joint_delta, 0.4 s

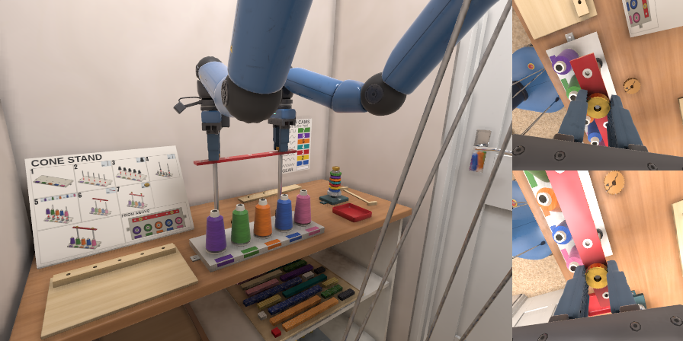R joints -11 29 79 0 -108 108, 594 -115 272, 0 1 -100, 99 -12 0, 26. L joints -11 29 79 0 -108 -109, 593 119 272, 0 0 -100, 87 -49 0, 28. Torso joints 830. Base. Camera -116 417 424, 82 -51 -25, -52 -85 0

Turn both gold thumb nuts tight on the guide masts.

R499502502498495999492 L500499507499497001492 B500500500
